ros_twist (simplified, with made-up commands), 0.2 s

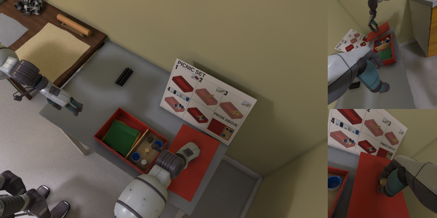R 624 -726 118, 0 -1 -100, 94 -35 1, 15, tips 21 39 153, 31 74 155, 5 74 154. L 501 -147 181, 0 0 -100, -31 95 0, 68, tips 21 -14 153, 30 -102 155, 6 -102 155. Base. Camera 282 -810 1287, 38 23 -90, 54 -84 1

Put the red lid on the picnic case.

right_twist: {linear: {x: -0.018, y: 0.120, z: 0.022}, angular: {x: -0.01, y: -0.01, z: 0.66}}
right_gripper: {position: 0.000}
right_thumb: {thumb_x: 0.000, thumb_y: 0.000, thumb_z: 0.000}
right_index: {index_x: 0.000, index_y: 0.000, index_z: 0.000}
right_middle: {middle_x: 0.000, middle_y: 0.000, middle_z: 0.000}
left_twist: {linear: {x: 0.000, y: 0.000, z: 0.000}, angular: {x: 0.00, y: 0.00, z: 0.00}}
left_gripper: {position: 0.068}
left_thumb: {thumb_x: 0.000, thumb_y: 0.000, thumb_z: 0.000}
left_index: {index_x: 0.000, index_y: 0.000, index_z: 0.000}
left_middle: {middle_x: 0.000, middle_y: 0.000, middle_z: 0.000}
cmd_vel: {linear: {x: 0.000, y: 0.000}, angular: {z: 0.00}}
